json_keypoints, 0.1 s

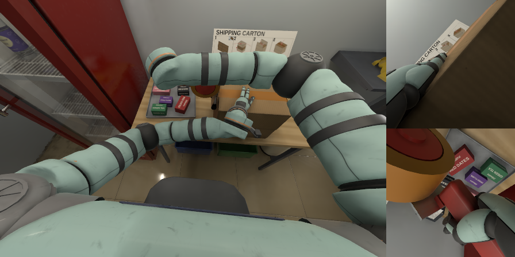R 535 93 293, 99 -13 3, 7 32 -95, 0, tips 26 58 82, 17 38 91, 4 28 71. L 458 -152 144, 44 -13 -89, -86 23 -46, 26, tips 46 -87 63, 22 -122 80, 4 -129 85. Base. Camera 91 9 571, 51 5 -86, 9 -100 0
{"right": {"points": [415.9, 108.5, 289.3, 534.2, 89.8, 302.1, 535.5, 96.2, 283.2], "thumb": [25.9, 58.4, 81.9], "index": [17.2, 38.2, 90.5], "middle": [4.0, 28.0, 71.3]}, "left": {"points": [405.2, -136.5, 250.5, 438.7, -146.4, 133.5, 477.9, -156.8, 154.5], "thumb": [46.2, -87.1, 62.7], "index": [22.1, -122.0, 80.0], "middle": [4.3, -128.8, 85.2]}, "base": [0.0, 0.0, 0.000]}

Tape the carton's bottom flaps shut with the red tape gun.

{"right": {"points": [417.7, 81.1, 311.8, 535.9, 60.6, 321.7, 537.3, 69.9, 304.0], "thumb": [20.3, 69.2, 70.4], "index": [16.2, 25.5, 80.2], "middle": [3.3, 30.1, 67.2]}, "left": {"points": [406.0, -137.7, 245.3, 439.7, -146.6, 128.3, 478.0, -156.8, 148.6], "thumb": [45.5, -86.3, 64.2], "index": [22.1, -122.1, 80.1], "middle": [2.5, -125.8, 89.1]}}
